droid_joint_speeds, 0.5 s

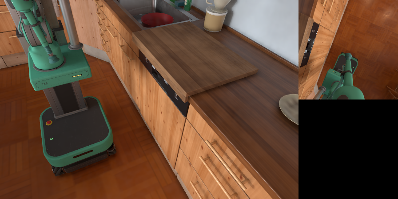R joints -1 4 -1 91 -22 98 117, 527 52 1142, 6 13 -99, 55 -83 -8, 40. Torso joints 489. Camera 1135 88 1498, -64 32 -70, 43 90 2

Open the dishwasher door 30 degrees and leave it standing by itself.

[-0.02, -0.01, 0.14, 0.16, 0.53, -0.36, -0.08, 0.00, 0.000]
